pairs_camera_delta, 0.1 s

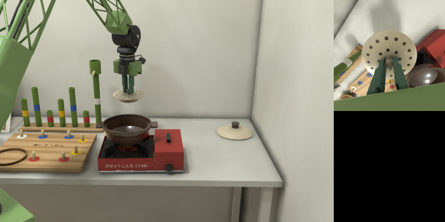R -160 -74 1521, 0 93 36, 87 18 -46, 18. Base. Camera 668, 1 -94 -35

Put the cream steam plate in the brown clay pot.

position x=+3 y=+13 z=-61 rotation rx=-0.5 ry=-0.5 rz=-0.2 grip=-18
